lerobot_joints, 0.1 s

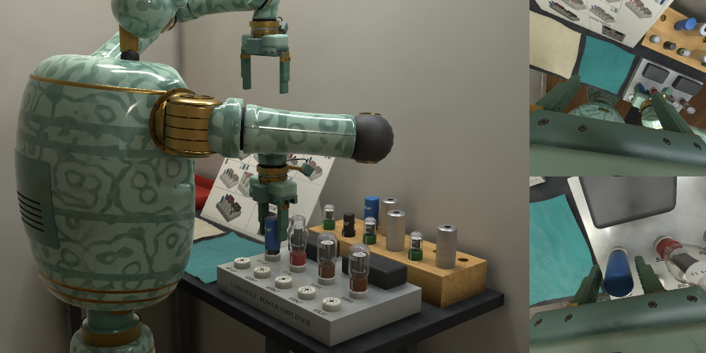R joints 93 39 -101 133 108 -99 125, 335 -132 117, 1 -1 -100, 0 -100 1, 52. L joints 135 15 -99 85 164 -116 116, 443 34 414, 0 0 -100, 14 -99 0, 110. Torso joints 319. Base. Camera -636 -1342 624, 60 76 -24, 79 -62 0
{"right_j1.pos": 92.9, "right_j2.pos": 39.2, "right_j3.pos": -101.0, "right_j4.pos": 132.6, "right_j5.pos": 107.7, "right_j6.pos": -99.5, "right_j7.pos": 125.1, "right_grip.pos": 47, "left_j1.pos": 135.3, "left_j2.pos": 14.7, "left_j3.pos": -99.0, "left_j4.pos": 85.1, "left_j5.pos": 164.1, "left_j6.pos": -115.6, "left_j7.pos": 115.6, "left_grip.pos": 100, "t1.pos": 319.0, "forward.pos": 0.0, "left.pos": 0.0, "turn_left.pos": 0.0}

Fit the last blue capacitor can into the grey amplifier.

{"right_j1.pos": 95.9, "right_j2.pos": 39.3, "right_j3.pos": -100.2, "right_j4.pos": 133.4, "right_j5.pos": 111.4, "right_j6.pos": -100.1, "right_j7.pos": 125.6, "right_grip.pos": 47, "left_j1.pos": 135.3, "left_j2.pos": 14.8, "left_j3.pos": -98.9, "left_j4.pos": 85.2, "left_j5.pos": 164.1, "left_j6.pos": -115.6, "left_j7.pos": 115.6, "left_grip.pos": 100, "t1.pos": 319.0, "forward.pos": 0.0, "left.pos": 0.0, "turn_left.pos": 0.0}
